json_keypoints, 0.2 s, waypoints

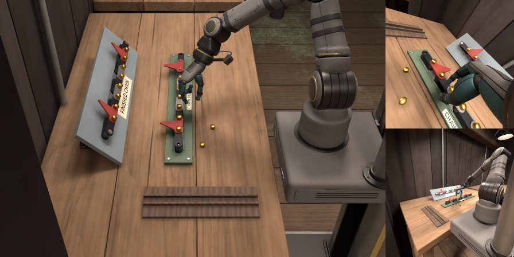R 420 -145 88, -9 20 -98, 90 44 1, 15, tips 12 20 104, 13 58 105, 6 37 62. Base. Camera 416 975 984, 0 -74 -67, -100 0 0
{"arm": {"points": [430.8, -168.3, 205.0, 404.3, -152.4, 87.8, 435.5, -137.1, 88.0], "thumb": [12.3, 20.2, 104.5], "index": [12.9, 58.4, 105.2], "middle": [5.6, 36.7, 62.1]}, "base": [0.0, 0.0, 0.000]}

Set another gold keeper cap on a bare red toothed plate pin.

{"arm": {"points": [407.2, -82.8, 192.9, 386.6, -83.8, 73.4, 414.8, -62.8, 73.5], "thumb": [12.5, 20.1, 104.5], "index": [12.8, 59.0, 105.7], "middle": [5.6, 36.7, 62.2]}, "base": [0.1, 0.0, 0.000]}
